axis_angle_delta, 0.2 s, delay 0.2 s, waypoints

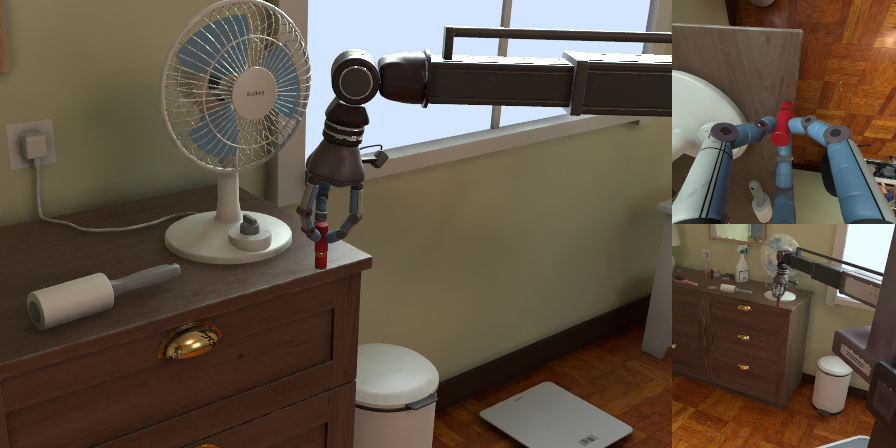R 893 124 861, 17 1 -99, -31 95 -4, 13, tips 0 -17 145, 12 7 145, -11 7 145. Camera 727 1349 1361, 11 -92 -37, -99 -13 3

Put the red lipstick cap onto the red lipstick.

position: 0.0 0.0 0.3; rotation: 0.10 0.93 0.36 0.1; gripper: 1.9; thumb: 0.0 2.7 -1.6; index: -3.0 -1.8 -2.5; middle: 3.1 -1.8 -2.7
